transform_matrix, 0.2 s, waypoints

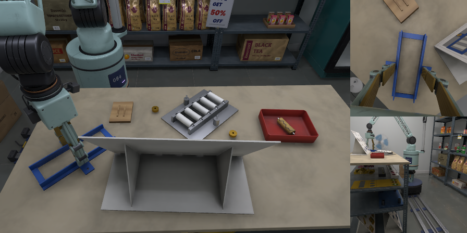R 477 -535 887, 0 0 -100, 98 -22 0, 99. Base. Camera 997 -743 1495, -38 59 -71, 84 55 1
matrix: 0.218 0.976 0.000 0.477 0.976 -0.218 -0.001 -0.535 -0.001 0.000 -1.000 0.887; gripper: 0.099
base: 0.000 0.000 0.000

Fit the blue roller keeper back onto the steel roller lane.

matrix: 0.219 0.976 0.002 0.477 0.976 -0.219 -0.004 -0.534 -0.003 0.003 -1.000 0.882
